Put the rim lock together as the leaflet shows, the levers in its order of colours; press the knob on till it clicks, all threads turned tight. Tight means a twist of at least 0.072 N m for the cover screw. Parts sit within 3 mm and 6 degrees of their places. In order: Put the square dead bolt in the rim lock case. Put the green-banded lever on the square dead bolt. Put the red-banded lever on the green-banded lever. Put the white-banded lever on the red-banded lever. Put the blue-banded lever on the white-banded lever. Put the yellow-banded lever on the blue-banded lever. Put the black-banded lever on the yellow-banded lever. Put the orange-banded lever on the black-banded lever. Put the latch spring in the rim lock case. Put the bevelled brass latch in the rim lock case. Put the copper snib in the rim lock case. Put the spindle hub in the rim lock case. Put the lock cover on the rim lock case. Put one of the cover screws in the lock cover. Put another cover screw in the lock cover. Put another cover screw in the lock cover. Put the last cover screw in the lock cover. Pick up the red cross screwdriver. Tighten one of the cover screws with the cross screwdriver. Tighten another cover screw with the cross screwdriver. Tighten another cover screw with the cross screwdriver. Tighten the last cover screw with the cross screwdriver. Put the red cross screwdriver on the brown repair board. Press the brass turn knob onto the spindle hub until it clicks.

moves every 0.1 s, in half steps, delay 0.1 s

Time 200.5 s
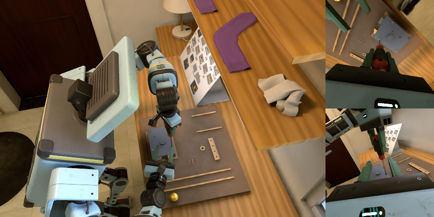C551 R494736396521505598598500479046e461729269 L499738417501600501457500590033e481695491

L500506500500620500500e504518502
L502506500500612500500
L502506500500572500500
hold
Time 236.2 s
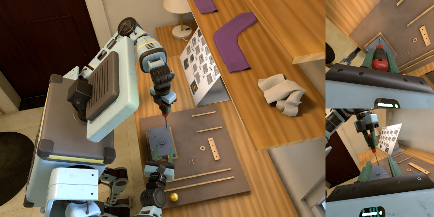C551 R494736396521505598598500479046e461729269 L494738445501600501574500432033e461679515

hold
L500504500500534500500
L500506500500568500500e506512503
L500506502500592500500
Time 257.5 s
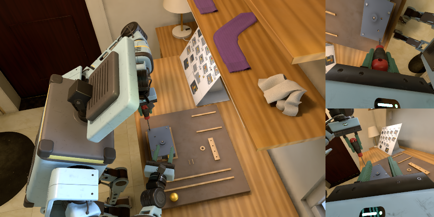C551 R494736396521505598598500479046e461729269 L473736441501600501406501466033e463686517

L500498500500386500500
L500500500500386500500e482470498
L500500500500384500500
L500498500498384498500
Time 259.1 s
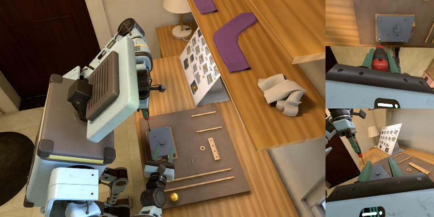C551 R494736396521505598598500479046e461729269 L473737441500600501485501401033e460681518

L500506500500620500500
L500506500500614500500e510522501
L500506500500610500500e506514501
L500506500502612500500
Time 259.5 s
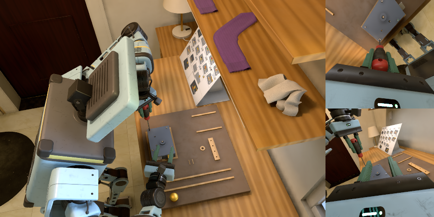C551 R494736396521505598598500479046e461729269 L473737441500600501415501447033e463687518

L500506500502616500500
L500506500500618502500e512528497
L500506500500620502500
L500506500500622500500
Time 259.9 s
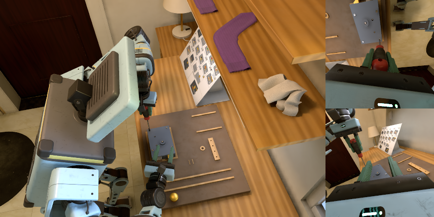C551 R494736396521505598598500479046e461729269 L473737441501600502405500530033e466691517

L500506500500622500500e513532495
L500506500500620500500
L500506502500620500500e508528497
L500506502500620502500
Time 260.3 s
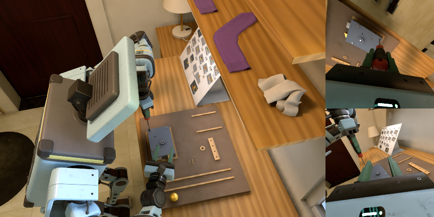C551 R494736396521505598598500479046e461729269 L473737441502600502464499593033e469698516

L500506500500622502500
L500506500500620500500e509530495
L500506500500620500500
L500506500500620502500
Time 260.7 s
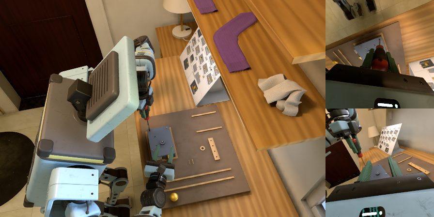C551 R494736396521505598598500479046e461729269 L473737441502600501550498586033e471704515

L502506500500620502500
L500502500500586502500
L500494500
L500492500500476500500
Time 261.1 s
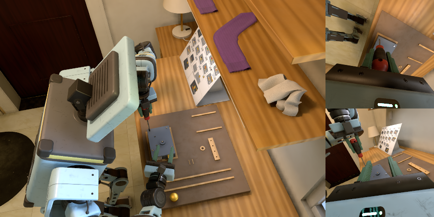C551 R494736396521505598598500479046e461729269 L473737441501600500594499533033e473710513

L500494500500420500500
L500500500500392498500
L500500500500386498500
L500498500498386498500
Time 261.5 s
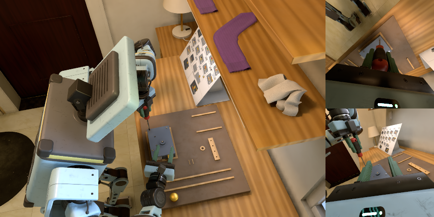C551 R494736396521505598598500479046e461729269 L473737441502600501559498581033e472707514

L500498500498386498500e487468511
L500500500500384500500
L500500500500384500500
L500500500498386500500e487472505
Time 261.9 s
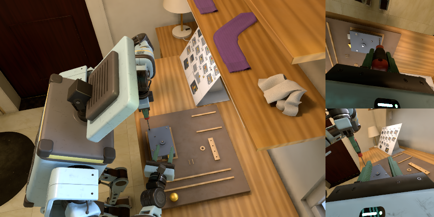C551 R494736396521505598598500479046e461729269 L473737441501600502476499597033e470701516

L500500500498386498500
L500498500500384498500
L500498500500386500500e488470503
L500500500498386500500
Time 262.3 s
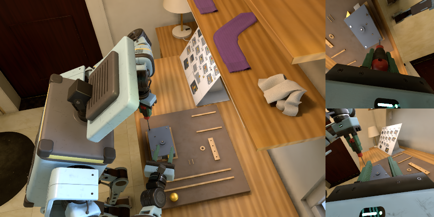C551 R494736396521505598598500479046e461729269 L473736441501600502410500544033e467695517

L500500500498386500500
L500498500500384500500e486468503
L502498500500386500500
L502498500500386498500
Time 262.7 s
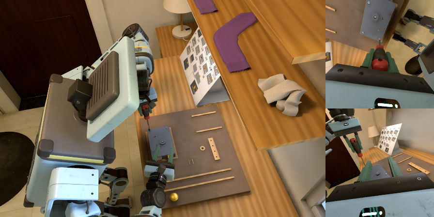C551 R494736396521505598598500479046e461729269 L473736441500600501409501460033e464688517

L500500500500384498500e486472499
L500500500498384500500
L500500500498386500500e480468502
L500500502498386500500
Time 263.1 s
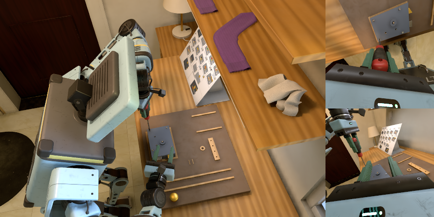C551 R494736396521505598598500479046e461729269 L473737441500600501472501404033e461683517

L500498500500386498500
L500504500500420500500
L500510500500468500500
L500508500500492500500e506510503
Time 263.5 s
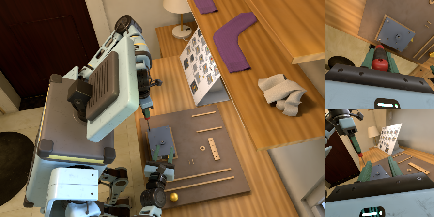C551 R494736396521505598598500479046e461729269 L473737442500600500539500408033e458677517

L500506500
hold
hold
L500506500500536500500
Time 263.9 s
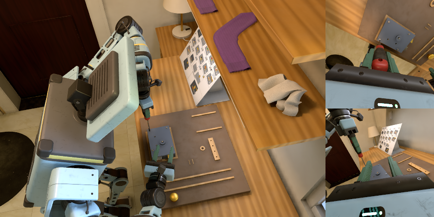C551 R494736396521505598598500479046e461729269 L473737442500600501540500408033e459678517

L500506500500574500500
L500506500500600500500e514528503
L500506500500614502500
L500506500500620502500e516530502
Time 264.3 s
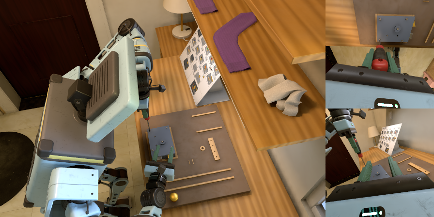C551 R494736396521505598598500479046e461729269 L473737441500600501485501401033e461682518

L500506500500622502500
L500506500500622500500
L500506500500620500500e514532499
L500506500500620500500
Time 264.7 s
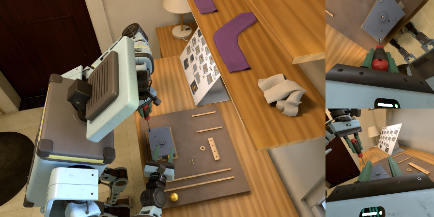C551 R494736396521505598598500479046e461729269 L473737441501600501413501450033e464688517

L500506500500620500500e512530499
L500506500502620500500
L500506500502622500500
L500506500500622502500e510528497
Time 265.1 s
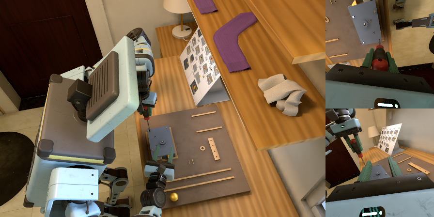C551 R494736396521505598598500479046e461729269 L473737441501600502407500536033e467694517

L500506500500620502500
L500506500500620500500
L500506500500622500500
L500506500500622502500e508530497
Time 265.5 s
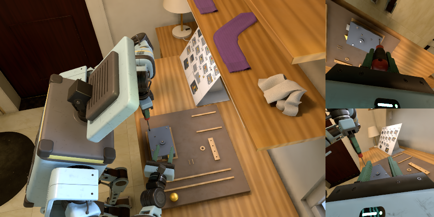C551 R494736396521505598598500479046e461729269 L473737441502600501470499595033e469700516

L500506500500622502500
L500506500500620500500
L500506500500620500500e509534495
L500506500500620502500
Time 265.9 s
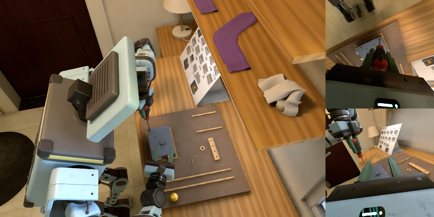C551 R494736396521505598598500479046e461729269 L473737441502600501556498583033e472706514

L502504500500612502500e507528495
L500500500500572502500
L500494500500518500500e495484506
L500492500500458498500
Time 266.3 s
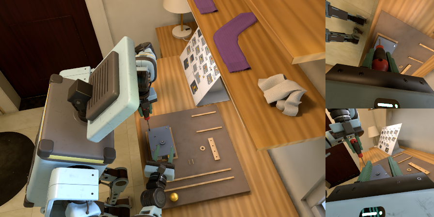C551 R494736396521505598598500479046e461729269 L473737441501600501594499533033e473711513

L500494500498410498500
L500500500498390500500
Re500502500 L500500500500386500500e489470507
L500498500500384500500
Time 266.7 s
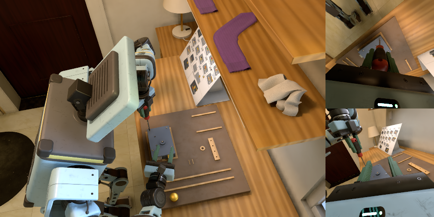C551 R494736396521505598598500479046e461729269 L473737441501600501554499584033e471705515

L500498500500384498500
L500500500500386498500e489470507
L500500500498386500500
L500498500498386500500
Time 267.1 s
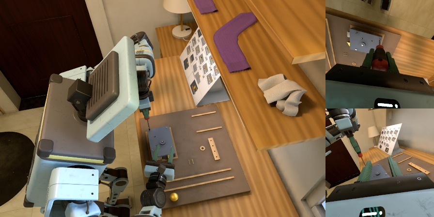C551 R494736396521505598598500479046e461729269 L473737441502600502470499595033e469699516

L500500500500384500500e487470505
L500500500500384500500
L500498500500386498500
L500498500500386498500e486468503
